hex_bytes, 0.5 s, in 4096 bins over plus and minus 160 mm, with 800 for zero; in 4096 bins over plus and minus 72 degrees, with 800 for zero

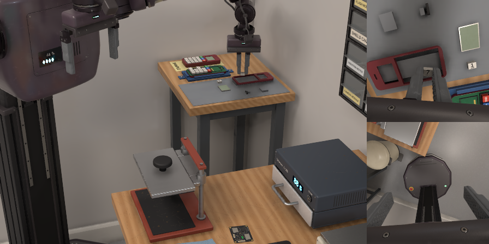R -207 523 1267, 0 100 0, -71 0 -71, 110. L 196 835 1927, 0 100 0, -100 0 2, 13. Base. Camera 880, 0 47 88, 100 1 0

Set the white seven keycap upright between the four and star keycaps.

80080080080080080000061EBF47D58097FF22DEAF800800800
